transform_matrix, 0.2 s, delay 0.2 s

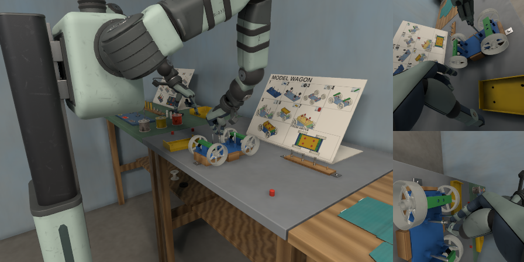R 415 -20 106, 35 24 -90, -50 87 4, 0, tips 13 28 105, 14 45 106, 5 37 60, -9 33 54. L 420 203 141, 0 2 -100, -54 84 2, 61, tips 12 10 103, 13 -89 104, 6 -37 63, -8 -34 56. Base. Camera -120 -728 374, 51 81 -28, 84 -54 -4
right matrix: -0.794 -0.495 0.352 0.415 -0.433 0.868 0.244 -0.020 -0.426 0.041 -0.904 0.106; gripper: 0.000; thumb: 0.013 0.028 0.105; index: 0.014 0.045 0.106; middle: 0.005 0.037 0.060; ring: -0.009 0.033 0.054
left matrix: -0.839 -0.544 -0.005 0.420 -0.544 0.839 0.020 0.203 -0.007 0.020 -1.000 0.141; gripper: 0.061; thumb: 0.012 0.010 0.103; index: 0.013 -0.089 0.104; middle: 0.006 -0.037 0.063; ring: -0.008 -0.034 0.056
base: 0.000 0.000 0.000

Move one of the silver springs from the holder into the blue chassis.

right matrix: -0.794 -0.495 0.352 0.414 -0.433 0.868 0.244 -0.020 -0.426 0.041 -0.904 0.086; thumb: 0.013 0.032 0.104; index: 0.014 0.044 0.105
left gripper: 0.060; index: 0.013 -0.088 0.104; middle: 0.006 -0.037 0.062
